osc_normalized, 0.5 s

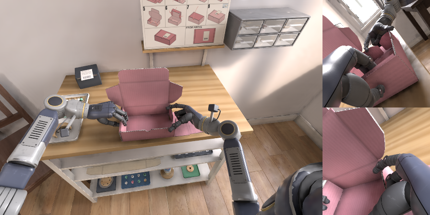R 515 -155 835, 23 93 -30, 96 -26 -7, 78, tips 20 -27 116, 26 92 125, 5 40 64, -10 38 58, -22 37 54. L 537 44 823, -1 -51 -86, 11 85 -51, 8, tips 15 -37 122, 23 -60 125, 5 -61 125, -10 -43 56, -22 -42 51. Base. Head -14 46. Camera 108 -18 1335, 67 -17 -72, -24 -97 0

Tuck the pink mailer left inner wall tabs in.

[0.000, 0.000, 0.000, 0.000, 0.000, 0.000, -0.31, 0.000, 0.000, 0.000, 0.000, 0.000, 0.000, 0.000, 0.000, 0.000, 0.000, 0.000, 0.000, 0.000, 0.000, 0.000, -0.001, 0.002, -0.008, -0.055, 0.002, 0.002, 1.00, 0.000, 0.000, 0.000, 0.000, 0.000, 0.000, 0.000, 0.000, 0.000, 0.000, 0.000, 0.000, 0.000, 0.000, 0.000, 0.000, 0.000, 0.000, 0.000, 0.000]
